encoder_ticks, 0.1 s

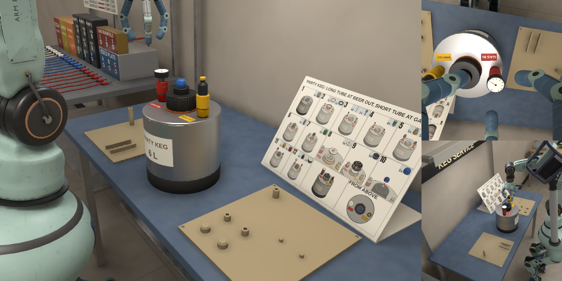R joints -24 -14 106 -4 79 -45, 295 116 392, 0 0 -100, 36 93 0, 64, tips 0 -40 147, 35 20 147, -35 20 147. Torso joints 222. Base. Camera -136 -755 556, 53 73 -43, 81 -59 1
1780,1886,3256,2002,2948,1540,64,0,-40,147,35,20,147,-35,20,147,222,0,0,2048

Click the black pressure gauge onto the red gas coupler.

done
